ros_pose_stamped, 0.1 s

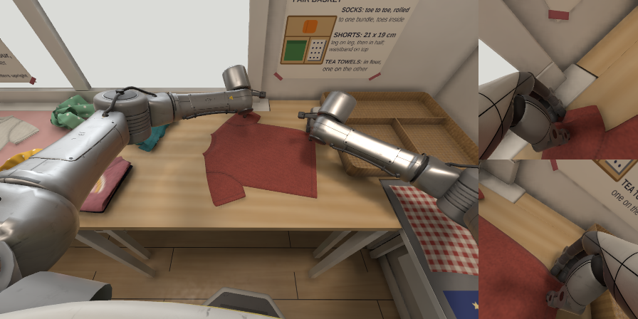R 738 -171 857, 0 0 -100, 100 -4 0, 24, tips 15 28 134, 24 70 135, 6 68 135, -11 67 131. L 826 89 857, 0 0 -100, -100 5 0, 20, tips 15 -32 134, 25 -67 135, 6 -68 135, -11 -67 131. Base. Head 9 52. Camera 130 11 1425, 61 9 -79, 15 -99 0
right_pose: {position: {x: 0.7376, y: -0.1705, z: 0.8566}, orientation: {x: 0.722, y: 0.692, z: -0.001, w: 0.000}}
right_gripper: {position: 0.0244}
right_thumb: {thumb_x: 0.0149, thumb_y: 0.0283, thumb_z: 0.1339}
right_index: {index_x: 0.0244, index_y: 0.0698, index_z: 0.1352}
right_middle: {middle_x: 0.0063, middle_y: 0.0678, middle_z: 0.1353}
right_ring: {ring_x: -0.0111, ring_y: 0.0674, ring_z: 0.1314}
left_pose: {position: {x: 0.8262, y: 0.0886, z: 0.8570}, orientation: {x: -0.690, y: 0.723, z: 0.002, w: 0.001}}
left_gripper: {position: 0.0197}
left_thumb: {thumb_x: 0.0155, thumb_y: -0.0319, thumb_z: 0.1344}
left_index: {index_x: 0.0251, index_y: -0.0673, index_z: 0.1355}
left_middle: {middle_x: 0.0062, middle_y: -0.0683, middle_z: 0.1350}
left_ring: {ring_x: -0.0111, ring_y: -0.0674, ring_z: 0.1314}
base: {forward: 0.0000, left: 0.0000, turn_left: 0.000}
head: {pan: 0.150, tilt: 0.900}

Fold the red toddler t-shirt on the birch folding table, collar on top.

right_pose: {position: {x: 0.7363, y: -0.1703, z: 0.8534}, orientation: {x: 0.723, y: 0.691, z: 0.001, w: 0.001}}
right_gripper: {position: 0.0170}
right_thumb: {thumb_x: 0.0157, thumb_y: 0.0312, thumb_z: 0.1339}
right_index: {index_x: 0.0245, index_y: 0.0659, index_z: 0.1352}
right_middle: {middle_x: 0.0063, middle_y: 0.0628, middle_z: 0.1353}
right_ring: {ring_x: -0.0111, ring_y: 0.0625, ring_z: 0.1314}
left_pose: {position: {x: 0.8255, y: 0.0898, z: 0.8554}, orientation: {x: -0.691, y: 0.723, z: 0.001, w: 0.000}}
left_gripper: {position: 0.0107}
left_thumb: {thumb_x: 0.0162, thumb_y: -0.0364, thumb_z: 0.1342}
left_index: {index_x: 0.0251, index_y: -0.0623, index_z: 0.1355}
left_middle: {middle_x: 0.0062, middle_y: -0.0643, middle_z: 0.1349}
left_ring: {ring_x: -0.0111, ring_y: -0.0625, ring_z: 0.1314}
base: {forward: 0.0001, left: 0.0000, turn_left: 0.000}
